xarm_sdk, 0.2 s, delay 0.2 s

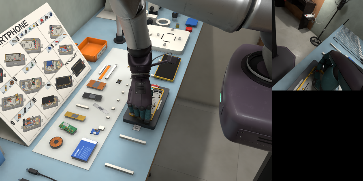R 354 -30 14, -12 -2 -99, -26 97 1, 1, tips 18 34 107, 19 56 108, 6 45 64, -10 42 58, -22 41 52. Camera 189 556 674, 25 -71 -66, -94 -34 1
arm.set_servo_cartesian([354.3, -30.2, 14.1, 179.6, -6.8, -164.8])
arm.set_gripper_position(10)
arm.move_thumb(17.6, 34.4, 106.5)
arm.move_index(18.6, 56.4, 107.7)
arm.move_middle(6.2, 44.7, 64.1)
arm.move_ring(-9.7, 41.6, 57.8)
arm.move_little(-21.7, 41.2, 52.3)

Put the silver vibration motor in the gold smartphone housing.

arm.set_servo_cartesian([354.4, -30.2, 14.3, 179.5, -6.8, -164.8])
arm.set_gripper_position(46)
arm.move_thumb(17.5, 31.3, 106.3)
arm.move_index(18.4, 59.4, 107.3)
arm.move_middle(6.2, 44.8, 64.2)
arm.move_ring(-9.8, 41.7, 57.7)
arm.move_little(-21.3, 40.8, 52.6)
